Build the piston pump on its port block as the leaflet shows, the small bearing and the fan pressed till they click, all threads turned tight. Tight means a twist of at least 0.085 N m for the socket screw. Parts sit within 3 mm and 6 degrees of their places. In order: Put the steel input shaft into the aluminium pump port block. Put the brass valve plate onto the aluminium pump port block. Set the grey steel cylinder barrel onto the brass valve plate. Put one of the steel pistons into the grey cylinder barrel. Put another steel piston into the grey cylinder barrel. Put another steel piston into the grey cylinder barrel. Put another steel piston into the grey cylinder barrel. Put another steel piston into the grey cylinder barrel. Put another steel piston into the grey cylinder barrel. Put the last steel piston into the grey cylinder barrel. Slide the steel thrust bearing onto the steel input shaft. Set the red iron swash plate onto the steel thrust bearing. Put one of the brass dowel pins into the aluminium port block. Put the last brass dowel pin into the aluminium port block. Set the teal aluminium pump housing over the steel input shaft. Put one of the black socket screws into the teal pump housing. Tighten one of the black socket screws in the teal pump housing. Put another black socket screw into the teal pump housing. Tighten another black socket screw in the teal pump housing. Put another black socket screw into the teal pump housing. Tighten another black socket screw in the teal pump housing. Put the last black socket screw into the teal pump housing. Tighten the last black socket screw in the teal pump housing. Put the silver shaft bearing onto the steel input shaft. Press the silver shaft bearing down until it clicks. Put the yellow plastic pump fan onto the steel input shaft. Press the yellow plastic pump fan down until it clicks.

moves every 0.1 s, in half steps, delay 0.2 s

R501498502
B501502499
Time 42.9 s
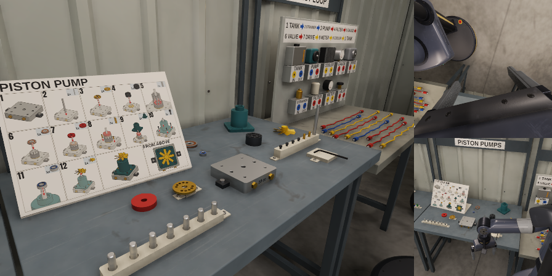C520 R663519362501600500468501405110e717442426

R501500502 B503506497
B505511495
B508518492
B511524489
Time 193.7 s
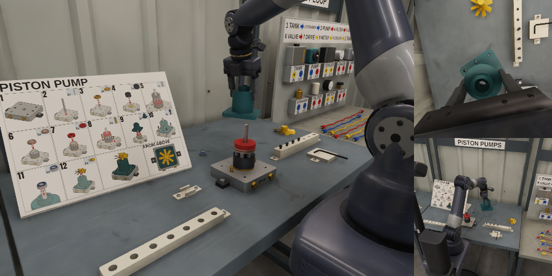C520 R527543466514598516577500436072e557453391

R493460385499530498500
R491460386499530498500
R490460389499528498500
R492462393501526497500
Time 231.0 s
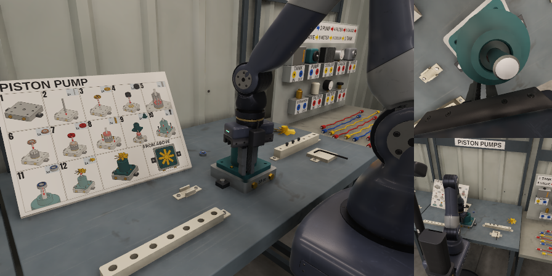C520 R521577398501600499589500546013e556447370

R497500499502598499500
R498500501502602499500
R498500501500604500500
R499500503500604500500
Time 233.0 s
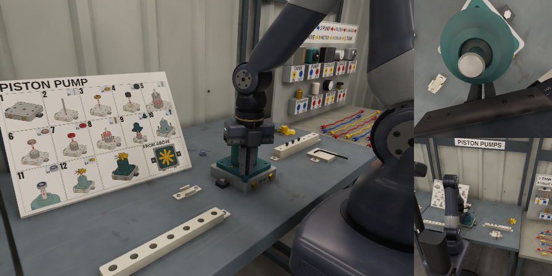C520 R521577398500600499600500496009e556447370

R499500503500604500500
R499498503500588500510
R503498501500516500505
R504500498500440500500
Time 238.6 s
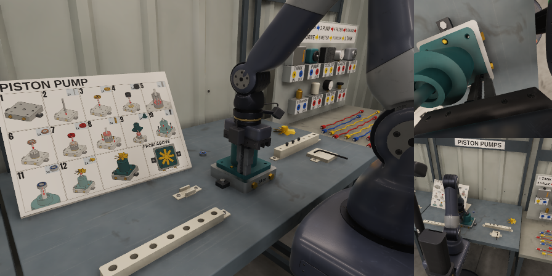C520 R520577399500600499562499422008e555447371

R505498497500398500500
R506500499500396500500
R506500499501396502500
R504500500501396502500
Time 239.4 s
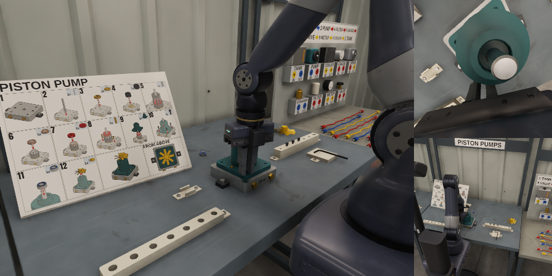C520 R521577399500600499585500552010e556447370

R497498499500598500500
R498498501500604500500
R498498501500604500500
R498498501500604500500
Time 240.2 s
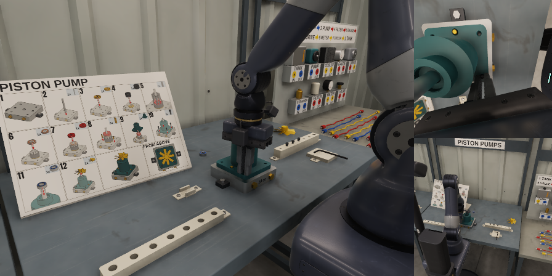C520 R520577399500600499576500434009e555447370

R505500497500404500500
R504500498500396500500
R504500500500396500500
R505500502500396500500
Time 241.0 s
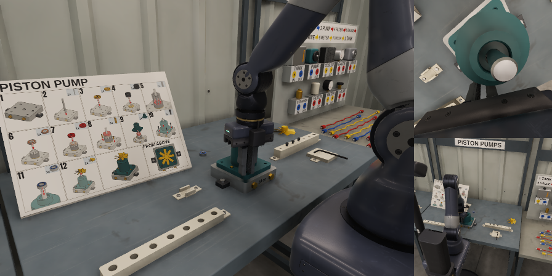C520 R521577399501600499589500546013e556447370

R497500499500596500500
R498498501500604500500
R498498501500604500500
R498498501500604500500
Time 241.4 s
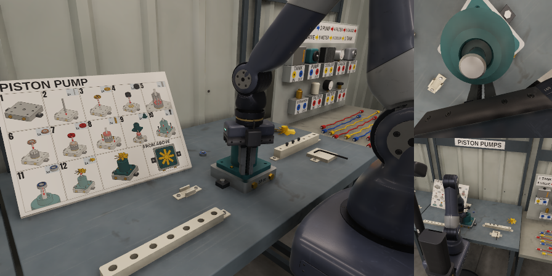C520 R521577398500600499600500505009e556447370

R499498503500602500500
R499498503500588500510
R501498502500518500505
R504498500500440500500
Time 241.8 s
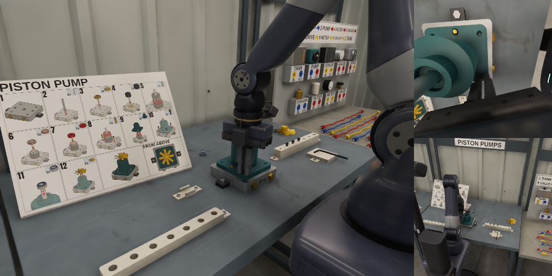C520 R520577399500600499576499434009e555447370

R505500497500402500500
R505500497500396500500
R504500500500396500500
R504500500501398502500
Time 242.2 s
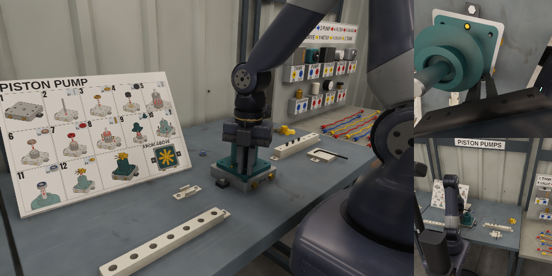C520 R520577398500600499596499472014e556447370

R505500502501398502500
R505498502500410500486
R503498501500482500500
R499500498500562500500
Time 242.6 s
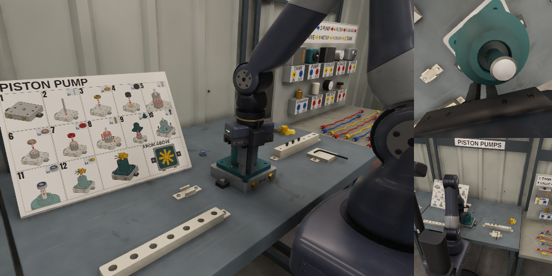C520 R521577399500600499589500546014e556447370

R497500499500598500500
R497500499500604500500
R498500501500602500500
R498500501500602500500
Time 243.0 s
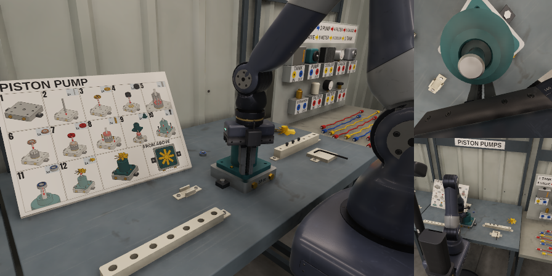C520 R521577398500600499600500495008e556447370

R499500503500604500500
R499500503500590500510
R501500502500516500505
R504498498500440500500
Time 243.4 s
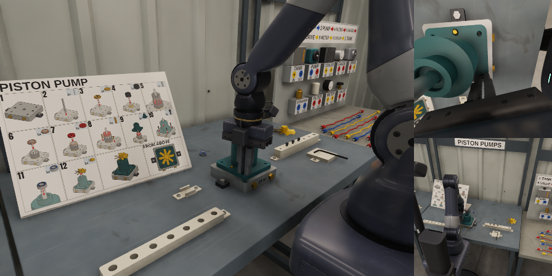C520 R520577399500600500571500429011e555447370

R505498497500404500500
R505500497500398500500
R504500500500398500500
R504500500500396500500
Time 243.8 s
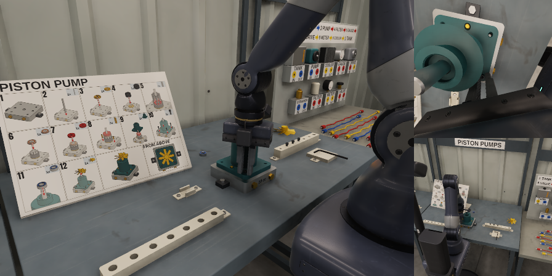C520 R520577398500600499596500471013e556447370

R505498502500396500500
R505498502500410500487
R503500501500484500500
R499500498500560500500
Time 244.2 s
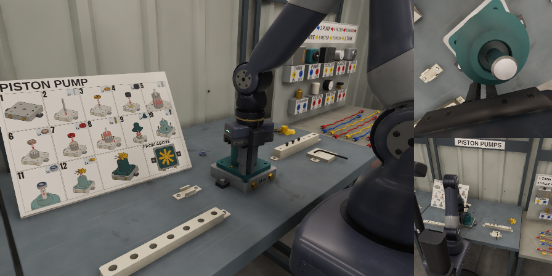C520 R521577399500600499585500552010e556446370

R497500499500596500500
R497500499500604500500
R498500501500604500500
R498500501500602500500
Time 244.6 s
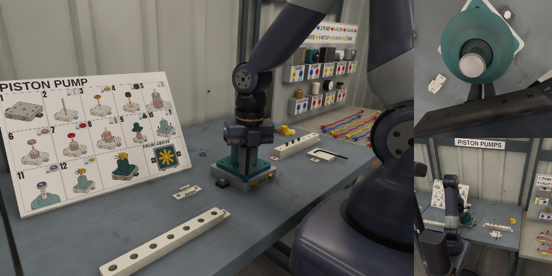C520 R521577398500600499600500505008e556447370

R499500503500602500500
R499500503500590500510
R501500502500518500505
R504500498500440500500
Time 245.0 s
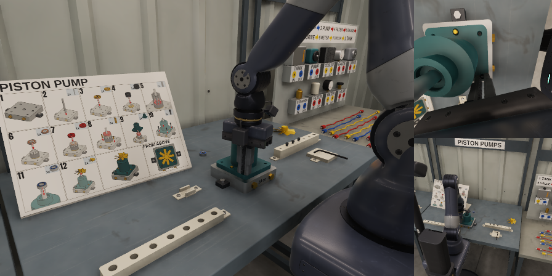C520 R520577399500600499571499429013e555447370

R505498497500404500500
R505498497500396500500
R504500500500396500500
R504500500500398500500
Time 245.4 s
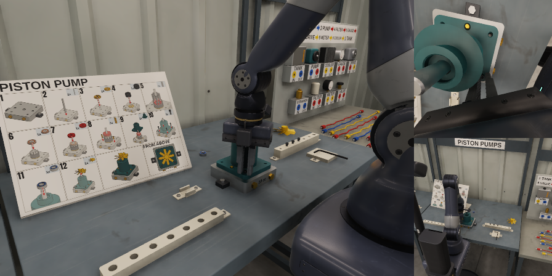C520 R520577398500600499596499472013e556447370

R505500502500398500500
R505498502500410500487
R503498501498484501500
R499500498500562500500
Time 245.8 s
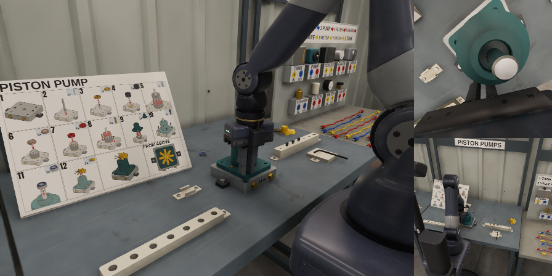C520 R521577399501600499585500552010e556447370

R497500499500596500500
R497500499500604500500
R498500501500604500500
R498500501500604500500
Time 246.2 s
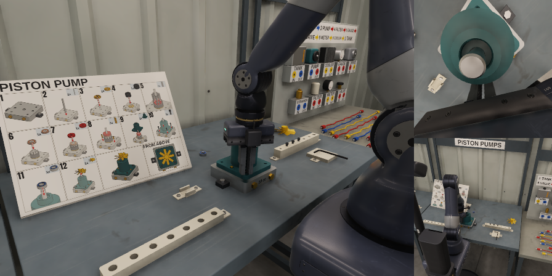C520 R521577398500600499600500496008e556447370

R499500503500602500500
R499500503500596500500
R501500502500562500500
R500500500500522500500
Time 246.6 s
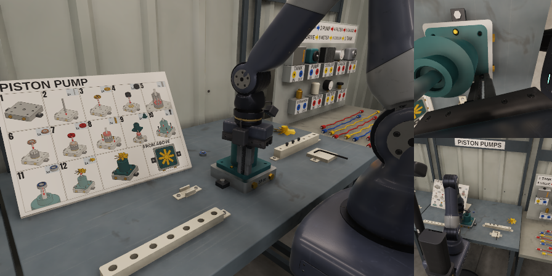C520 R520577399500600499570499428008e555447370

hold
hold
R502500499500458500510
R504500498500414500505
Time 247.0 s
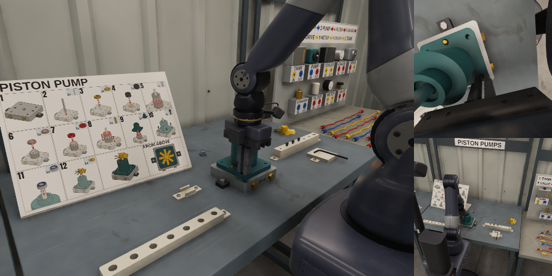C520 R520577399500600499562499422008e555447370

R505500497500398500500
R505498497500398500500
R504498500500396500500
R504500500500398500500
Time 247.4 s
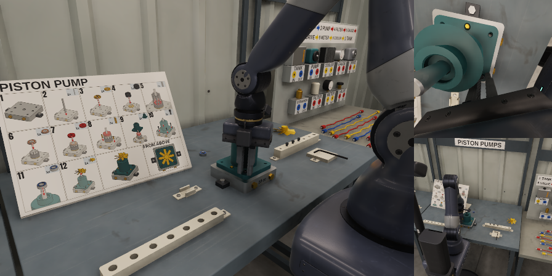C520 R520577398500600499596499472013e555447370

R505500502498396501500
R505498502498412501487
R503498501500482500500
R499500498500560500500
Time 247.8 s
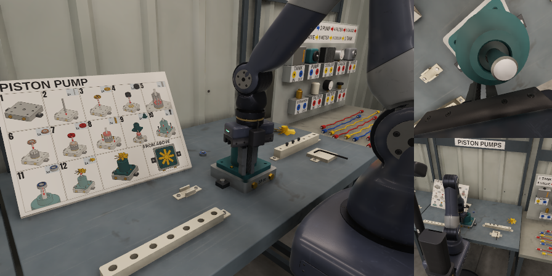C520 R521577399500600499589500546013e556447370

R497500499500596500500
R498500501500604500500
R498500501500606500500
R498500501500606500500
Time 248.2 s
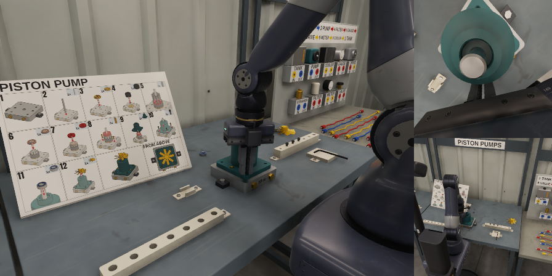C520 R521577398500600499600500497009e556447370

R498500501500604500500
R499500503500588500510
R501500502500518500505
R504500498500440500500
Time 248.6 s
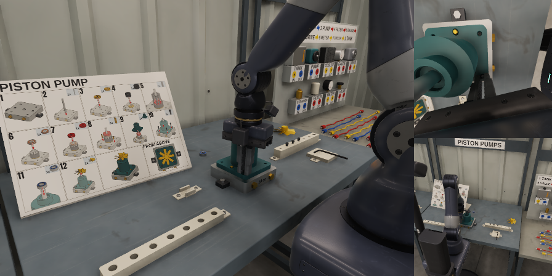C520 R520577399500600499576500435008e556447370

R505500497500404500500
R505498497500398500500
R504498500500398500500
R504500500500396500500
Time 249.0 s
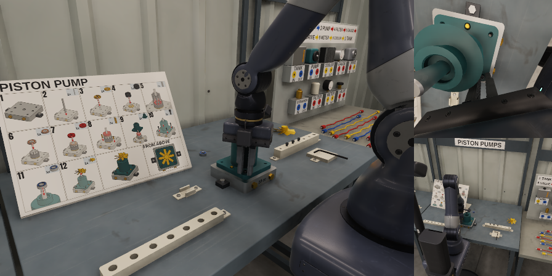C520 R520577398500600499596500472014e556447370

R505500502500396500500
R505500502500410500486
R503498501500484500500
R499498498500562500500
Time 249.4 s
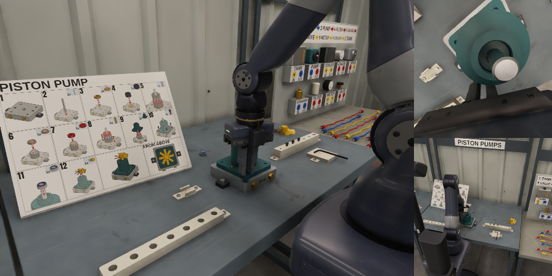C520 R521577399500600499585500553010e556447370

R497498499500598500500
R498500501500604500500
R498500501500602500500
R498500501500604500500
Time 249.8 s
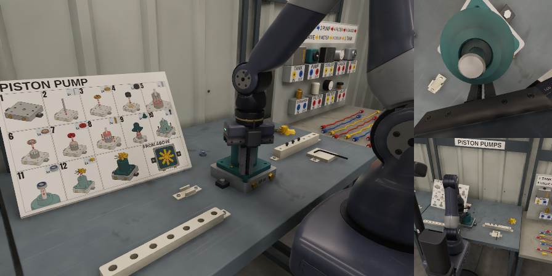C520 R521577398500600499600500496009e556447370

R499500503500606500500
R499498503500590500510
R500498500500518500505
R504500498500440500500
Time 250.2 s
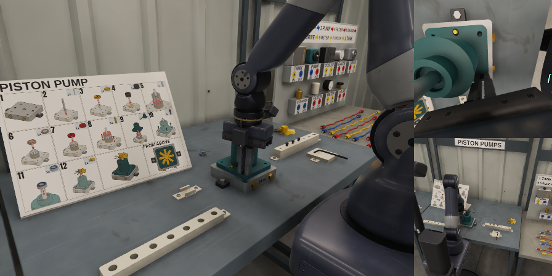C520 R520577399500600499576500434008e555447370

R505500497500404500500
R506500499500398500500
R504498500500396500500
R504498500500396500500
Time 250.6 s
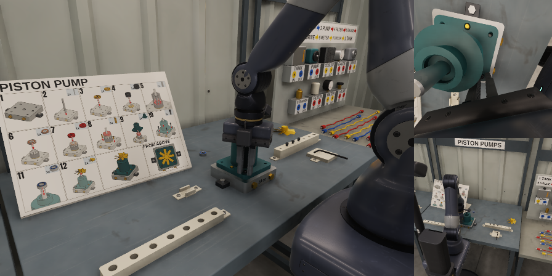C520 R520577398500600499596500471014e556447370

R504500500501398502500
R505500502501410502486
R503500501500484500500
R499500498500562500500
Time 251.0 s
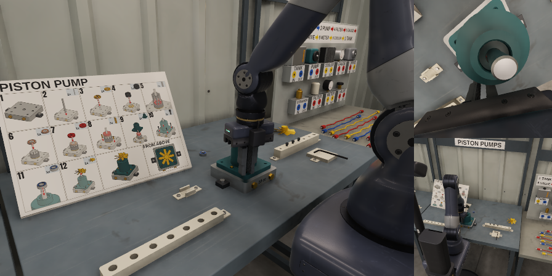C520 R521577398500600499589501546014e556447370

R497500499500596500500
R498500501500602500500
R498500501500604500500
R498500501500606500500
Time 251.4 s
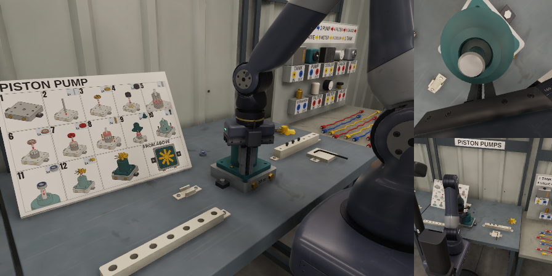C520 R521577398500600499600500496009e556447370

R499500503500604500500
R499500503500590500510
R500500500498516501505
R504498498498440501500
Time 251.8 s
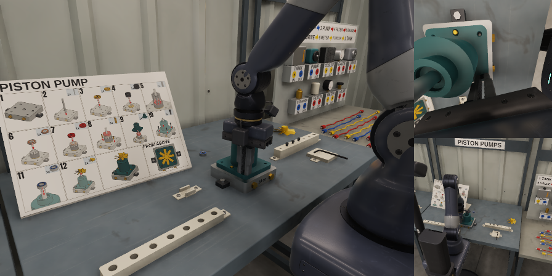C520 R520577399500600500576500435010e555447370

R505498497500404500500
R505500497502398499500
R504500500500398500500
R504498500500396500500
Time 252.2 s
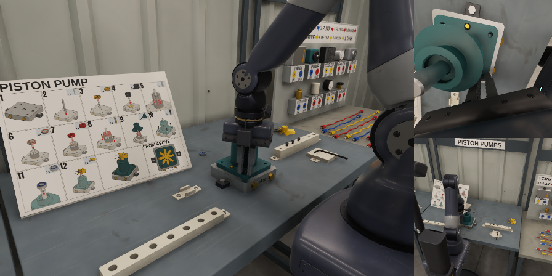C520 R520577398500600499596500471014e556447370

R505498502500396500500
R505500502500404500500
R504500503500440500500
hold
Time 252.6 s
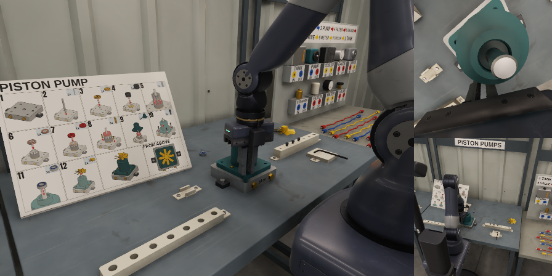C520 R521577399501600499588500547014e556446370

hold
R500500500500500500486
hold
hold
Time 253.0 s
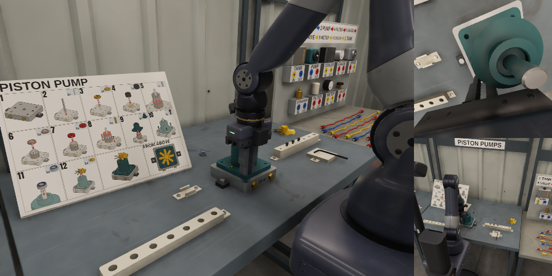C520 R521577399501600499579500561014e556447370

hold
R502500499501508502500
R500500500501544502500
R499500498498582501500
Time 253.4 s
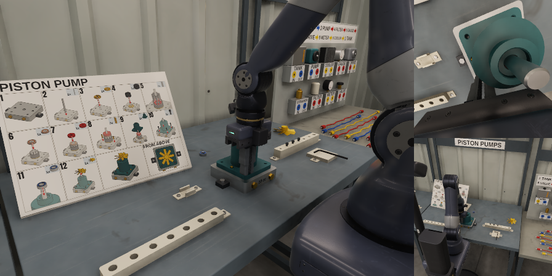C520 R521577399501600499579500561009e556447370

R497498499498600501500
R497498499500604500500
R498500501499604498500
R498500501500604500500
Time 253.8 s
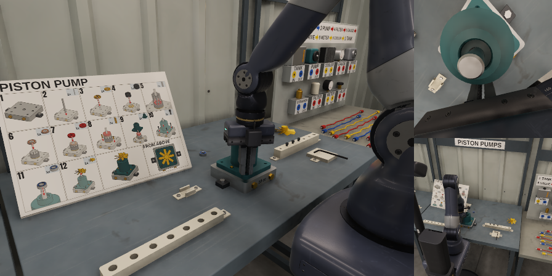C520 R521577398500600499600500496009e556447370

R499500503500604500500
R499500503500598500500
R501500502500560500500
R500500500500522500500
